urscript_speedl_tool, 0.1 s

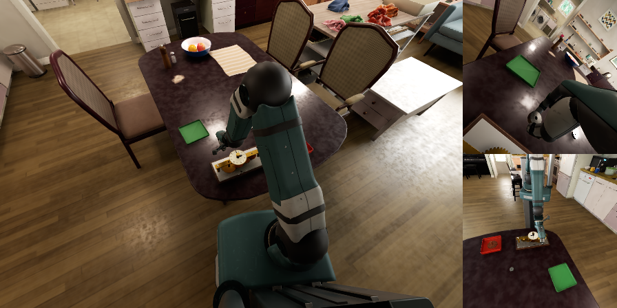R -48 755 533, -1 100 4, -39 -4 92, 11, tips 15 29 124, 15 66 126, 7 45 63. Base. Camera 863, 0 84 54, 100 0 0

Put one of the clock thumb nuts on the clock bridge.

speedl(in_tool([0.104, -0.146, -0.047, 0.01, 0.02, -0.22]), a=5)
rq_move(255)
set_thumb([0.000, 0.000, 0.000])
set_index([0.000, 0.000, 0.000])
set_middle([0.000, 0.000, 0.000])
set_base([0.000, 0.000, 0.00])
